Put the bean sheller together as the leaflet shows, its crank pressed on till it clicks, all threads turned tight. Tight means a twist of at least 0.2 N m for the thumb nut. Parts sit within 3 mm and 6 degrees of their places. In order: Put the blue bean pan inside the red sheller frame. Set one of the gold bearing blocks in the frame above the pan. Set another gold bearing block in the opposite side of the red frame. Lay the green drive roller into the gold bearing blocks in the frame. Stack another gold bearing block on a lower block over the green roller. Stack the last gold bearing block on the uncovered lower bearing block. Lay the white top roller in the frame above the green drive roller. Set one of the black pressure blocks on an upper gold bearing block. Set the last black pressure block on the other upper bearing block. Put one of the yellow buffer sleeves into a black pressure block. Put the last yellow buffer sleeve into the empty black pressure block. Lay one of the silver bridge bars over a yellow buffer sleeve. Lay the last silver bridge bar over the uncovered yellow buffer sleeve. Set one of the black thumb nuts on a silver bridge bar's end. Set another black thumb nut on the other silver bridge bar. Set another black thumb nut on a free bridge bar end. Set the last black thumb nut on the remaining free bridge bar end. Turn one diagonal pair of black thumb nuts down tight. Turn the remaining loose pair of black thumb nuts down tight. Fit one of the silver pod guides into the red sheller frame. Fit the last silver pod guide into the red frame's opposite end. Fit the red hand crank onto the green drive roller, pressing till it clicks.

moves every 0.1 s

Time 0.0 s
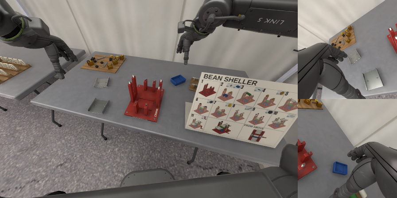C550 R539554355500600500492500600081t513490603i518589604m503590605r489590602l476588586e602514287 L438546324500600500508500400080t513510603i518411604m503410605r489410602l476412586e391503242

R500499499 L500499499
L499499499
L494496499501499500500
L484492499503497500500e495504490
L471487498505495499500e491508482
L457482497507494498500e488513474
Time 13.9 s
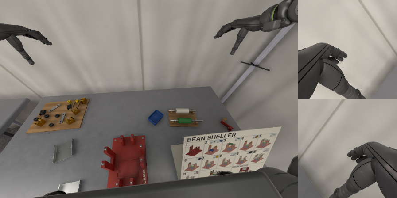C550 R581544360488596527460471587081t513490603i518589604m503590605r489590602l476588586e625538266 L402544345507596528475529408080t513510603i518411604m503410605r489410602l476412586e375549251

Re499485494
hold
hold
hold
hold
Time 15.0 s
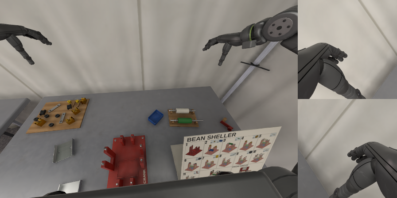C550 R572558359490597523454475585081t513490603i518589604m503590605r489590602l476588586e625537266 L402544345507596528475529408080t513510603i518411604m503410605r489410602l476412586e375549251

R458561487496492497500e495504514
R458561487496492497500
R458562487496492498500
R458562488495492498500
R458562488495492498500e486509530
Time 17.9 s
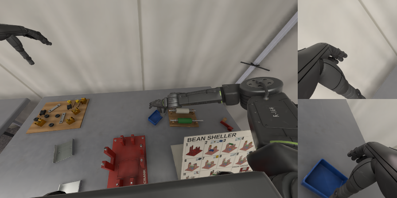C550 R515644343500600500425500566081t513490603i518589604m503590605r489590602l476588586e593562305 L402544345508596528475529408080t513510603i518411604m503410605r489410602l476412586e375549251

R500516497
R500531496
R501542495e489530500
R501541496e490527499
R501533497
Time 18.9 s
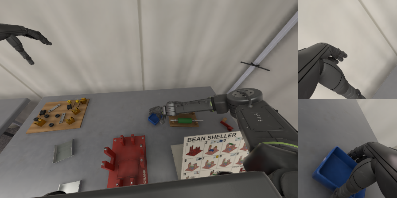C550 R515661342500600500425500566081t513490603i518589604m503589605r489589602l476587586e589573304 L402544345508596528475529408080t513510603i518411604m503410605r489410602l476412586e375549251

Rt500505501i500495501m500495500r500495500l500497502
Rt500504501m500495500r500495500
Rt500505500i500495500m500495500r500495500
Rt500506500i500495500m500495500r500495500l500497502
Ri500495500m500495500r500495500l500496502
Rt500506500i500495500m500495500r500495500
Rt500506500i500495500m500495500r500495500l501497501
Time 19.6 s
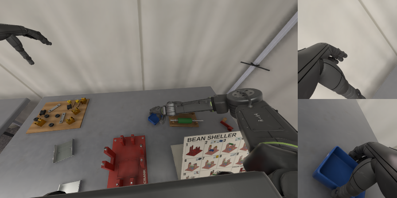C550 R515661342500600500425500566068t513499604i518579605m503580605r490580602l476582589e589573304 L402544345508596528475529408080t513510603i518411604m503410605r489410602l476412586e375549251

Rt500501500i500501500m500495500r500495500l501497501
Rt500507501i500497501m500499500r500499500l500495502
Rt500516501i500493501m500498500r500499500l500495502
Rt500526499i500487500m500496500r500498500
Rt500527499i500487500m500494500r500497500l500497501
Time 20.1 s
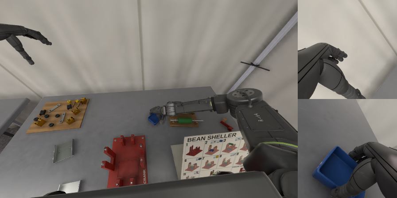C550 R515661342500600500425500566065t514500604i518578606m503578605r489578602l477577591e589573304 L402544345508596528475529408080t513510603i518411604m503410605r489410602l476412586e375549251

R500495499
R500489499r500496500
R501478499t499525498
R501469499l501497501
R501461500
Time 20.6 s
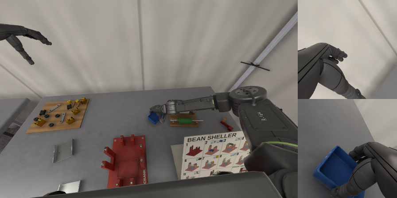C550 R515655342500600500425500566065t514501605i518578605m503578605r489578602l476577591e591570305 L402544345508596528475529408080t513510603i518411604m503410605r489410602l476412586e375549251

R500459499
R501468499t498525499l501499500
hold
hold
Rt498525498r501496500l500497501
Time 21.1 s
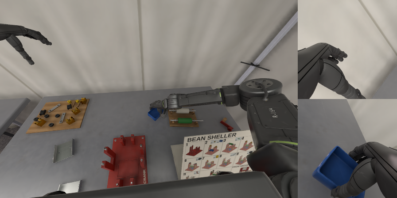C550 R515645343500600500425500566065t513501605i518578605m503578605r489578602l477577591e594563305 L402544345508596528475529408080t513510603i518411604m503410605r489410602l476412586e375549251

hold
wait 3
R500499498
hold
hold
hold
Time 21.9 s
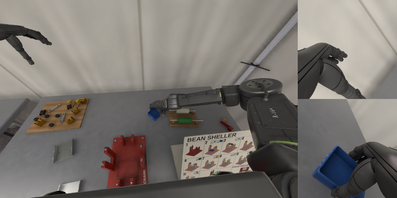C550 R515644342500600500425500566065t513501604i518578605m503578605r490578602l477577591e594563305 L402544345508596528475529408080t513510603i518411604m503410605r489410602l476412586e375549251

R496482489500504500500e502492500
R492464480500507500500
R487448472501510500500
R486443468501511499500
R485442467500511499500
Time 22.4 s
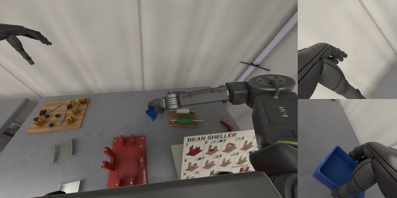C550 R511629334500600501433500574065t513501604i518578605m503578605r490578602l477577591e596558304 L402544345508596528475529408080t513510603i518411604m503410605r489410602l476412586e375549251

R486442468500511499500e495474505
R486442468500511499500
R486442467500511499500
R485442467500510499500e482466509
R486444468500510499500e478457508
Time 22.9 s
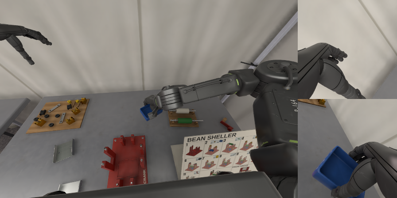C550 R505609323501600501444500583065t513501604i518578605m503578605r490578602l477577591e593548306 L402544345508596528475529408080t513510603i518411604m503410605r489410602l476412586e375549251

R490459477e481461505
R495477486e488474502
hold
hold
hold
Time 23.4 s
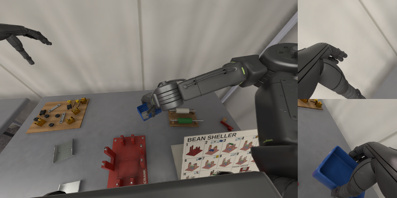C550 R503599317502600501449501586065t513501604i518578605m503578605r490578602l477577591e588538307 L402544345508596528475529408080t513510603i518411604m503410605r489410602l476412586e375549251

hold
B498502498
B494508492
B487517484
B480527475
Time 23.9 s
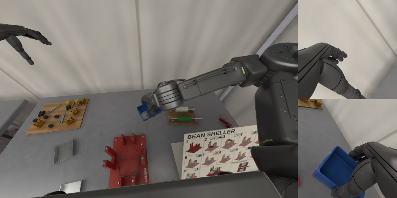C550 R502599317502600500448501586065t513501604i518578605m503578605r490578602l477577591e587538308 L402544345507596528475529407080t513510603i518411604m503410605r489410602l476412586e375549250

B474536467
B469544460
B465550455
L499501500 B462554451
B461557448
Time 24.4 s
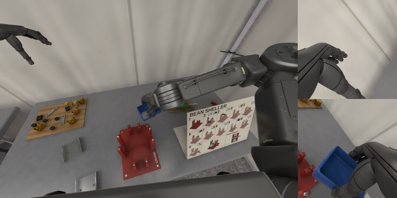C550 R502599317502600500448501586065t513501604i518578605m503578605r490578602l477577591e588538311 L402544345507596528475529408080t513510603i518411604m503410605r489410602l476412586e377549251

B460558447
B460557448
B462554450
B465550453
B469545459
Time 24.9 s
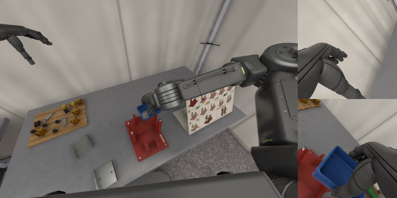C550 R503599318502600501448501586065t513501604i518578605m503578605r490578602l477577591e589538312 L402544345508596528475529408080t513510603i518411604m503410605r489410602l476412586e377549252

B473538465
B479529473
B485520481
B492511490
hold
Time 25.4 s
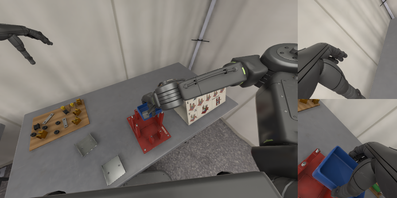C549 R503599318502600501449501586065t513501604i518578605m503578605r490578602l477577591e589538308 L403544346508596528475529408080t513510603i518411604m503410605r489410602l476412586e376549252

hold
hold
hold
hold
R499521497
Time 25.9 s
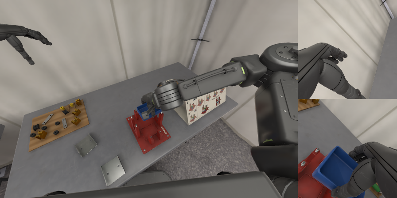C550 R503599317502600501448501586065t513501604i518578605m503578605r490578602l477577591e588538308 L402544345508596528475529408080t513510603i518411604m503410605r489410602l476412586e375549251

R500544498
R500564499e490542509
R500569499e489546508 Le500501502
R500566497m501494500r500496501l501498501e489543505
R500561497e491543502
